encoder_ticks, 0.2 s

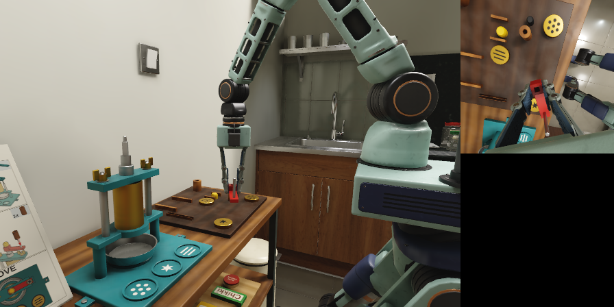R joints -21 30 -25 121 21 33 41, 439 -1 101, 0 -1 -100, -86 -50 0, 23. Torso joints 343. Base. Camera 78 727 339, 45 -88 -17, -89 -46 1
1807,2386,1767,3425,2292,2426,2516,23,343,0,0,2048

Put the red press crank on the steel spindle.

1803,2360,1801,3404,2240,2460,2425,0,343,0,0,2048
